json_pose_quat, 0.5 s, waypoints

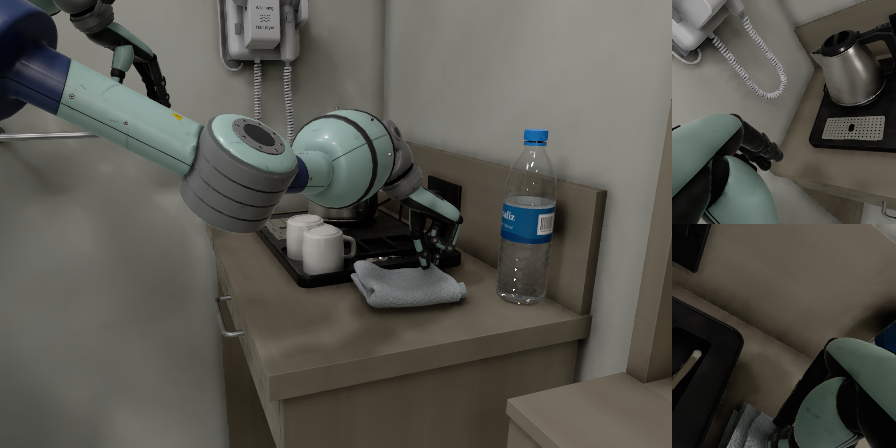R 607 -573 841, -1 2 -100, 58 -81 -2, 0, tips 15 39 125, 17 53 126, 6 45 63, -10 43 56. L 483 -84 1092, 0 0 -100, -100 0 0, 96, tips 15 12 123, 21 -106 124, 4 -106 125, -13 -107 122. Camera -191 -787 1135, 86 42 -27, 44 -90 0
{"right": {"position": [0.607, -0.573, 0.841], "rotation": [0.011, -0.952, -0.305, 0.002], "gripper": 0.000, "thumb": [0.015, 0.039, 0.125], "index": [0.017, 0.053, 0.126], "middle": [0.006, 0.045, 0.063], "ring": [-0.010, 0.043, 0.056]}, "left": {"position": [0.483, -0.084, 1.092], "rotation": [0.001, -0.708, 0.707, 0.000], "gripper": 0.096, "thumb": [0.015, 0.012, 0.123], "index": [0.021, -0.106, 0.124], "middle": [0.004, -0.106, 0.125], "ring": [-0.013, -0.107, 0.122]}}

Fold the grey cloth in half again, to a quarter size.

{"right": {"position": [0.625, -0.560, 0.839], "thumb": [0.016, 0.051, 0.121], "index": [0.019, 0.042, 0.122]}}
